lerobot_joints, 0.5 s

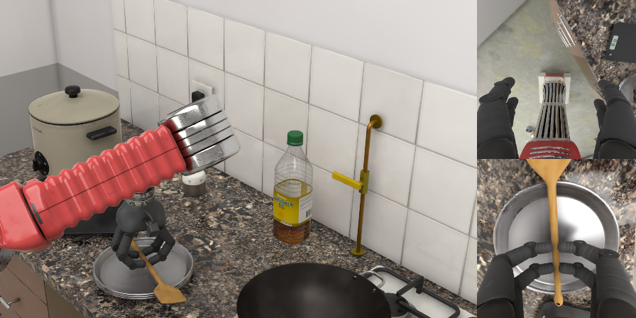R joints -31 113 11 111 100 -59 -82, 414 -461 30, 0 0 -100, -34 94 0, 5, tips 18 -12 129, 18 9 130, -18 10 130, -18 -11 130. L joints 118 7 -93 68 -69 98 -28, 544 -19 292, 0 0 -100, 0 -100 0, 126, tips 18 74 147, 18 -74 147, -18 -74 147, -18 74 147. Torso joints 396. Camera -830 -512 882, 89 -10 -45, -11 -99 0
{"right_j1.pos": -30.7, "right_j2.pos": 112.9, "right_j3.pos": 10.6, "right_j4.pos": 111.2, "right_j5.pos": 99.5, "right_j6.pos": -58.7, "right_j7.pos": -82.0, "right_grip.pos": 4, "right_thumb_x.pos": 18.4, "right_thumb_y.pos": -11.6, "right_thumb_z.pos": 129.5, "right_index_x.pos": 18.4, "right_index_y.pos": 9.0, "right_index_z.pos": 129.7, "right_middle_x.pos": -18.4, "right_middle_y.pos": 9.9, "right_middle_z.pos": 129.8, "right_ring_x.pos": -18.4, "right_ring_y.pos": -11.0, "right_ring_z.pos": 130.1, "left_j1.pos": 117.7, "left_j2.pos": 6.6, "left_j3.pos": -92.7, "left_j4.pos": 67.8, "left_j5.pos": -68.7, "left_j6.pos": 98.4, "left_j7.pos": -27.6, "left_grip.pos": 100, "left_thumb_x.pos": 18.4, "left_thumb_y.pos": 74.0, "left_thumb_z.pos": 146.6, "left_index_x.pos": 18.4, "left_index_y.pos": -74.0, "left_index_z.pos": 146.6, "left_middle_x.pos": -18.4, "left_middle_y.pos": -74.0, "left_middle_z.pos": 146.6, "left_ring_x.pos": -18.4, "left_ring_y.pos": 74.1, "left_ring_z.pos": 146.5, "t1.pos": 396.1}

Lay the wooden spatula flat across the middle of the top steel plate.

{"right_j1.pos": -33.3, "right_j2.pos": 113.2, "right_j3.pos": 11.0, "right_j4.pos": 110.9, "right_j5.pos": 98.7, "right_j6.pos": -56.7, "right_j7.pos": -81.4, "right_grip.pos": 0, "right_thumb_x.pos": 18.4, "right_thumb_y.pos": -6.1, "right_thumb_z.pos": 126.1, "right_index_x.pos": 18.4, "right_index_y.pos": 0.7, "right_index_z.pos": 125.0, "right_middle_x.pos": -18.4, "right_middle_y.pos": 1.1, "right_middle_z.pos": 124.9, "right_ring_x.pos": -18.4, "right_ring_y.pos": -0.6, "right_ring_z.pos": 124.4, "left_j1.pos": 117.7, "left_j2.pos": 6.5, "left_j3.pos": -92.7, "left_j4.pos": 67.6, "left_j5.pos": -68.7, "left_j6.pos": 98.5, "left_j7.pos": -27.7, "left_grip.pos": 100, "left_thumb_x.pos": 18.4, "left_thumb_y.pos": 74.0, "left_thumb_z.pos": 146.6, "left_index_x.pos": 18.4, "left_index_y.pos": -74.0, "left_index_z.pos": 146.6, "left_middle_x.pos": -18.4, "left_middle_y.pos": -74.0, "left_middle_z.pos": 146.6, "left_ring_x.pos": -18.4, "left_ring_y.pos": 74.1, "left_ring_z.pos": 146.5, "t1.pos": 396.1}
